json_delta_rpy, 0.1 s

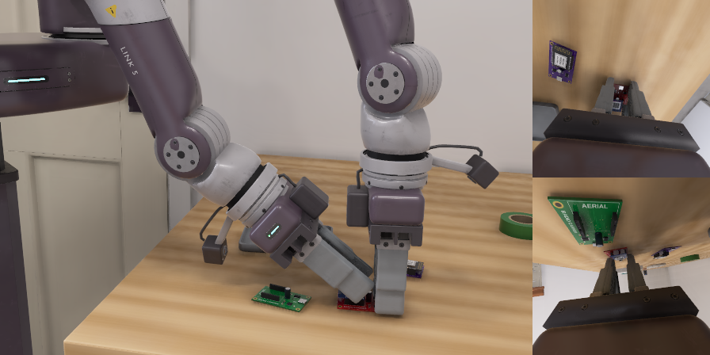R 448 299 27, 57 54 -62, -69 72 0, 23. L 474 321 15, 3 2 -100, 69 -72 1, 27. Camera 829 -138 304, -74 61 -28, 63 78 3

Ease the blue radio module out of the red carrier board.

{"right": {"position": {"x": 0.1, "y": 0.1, "z": 0.9}, "grip": 0.14}}
